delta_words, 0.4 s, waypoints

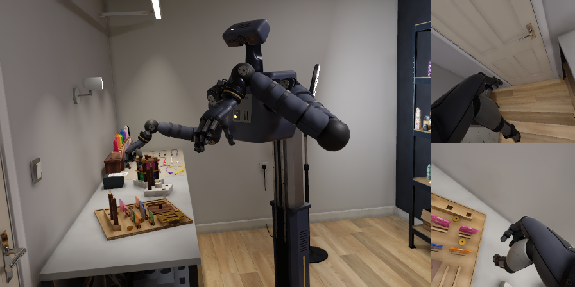R -440 413 2011, 0 100 1, -99 0 -11, 17, tips 15 24 125, 15 70 126, 6 43 74, -10 40 66, -21 40 59. L -13 189 1163, 0 100 0, 84 0 54, 96, tips 15 12 123, 21 -106 124, 4 -106 125, -13 -107 122, -28 -104 102. Base. Camera 625, -1 16 99, 100 6 0

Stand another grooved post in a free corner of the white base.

R left 31 down 3 near 150 tipnear 1 ccw 11 close 1t500500500i500500500m500500500r500500500l499500500 L right 0 B500500500
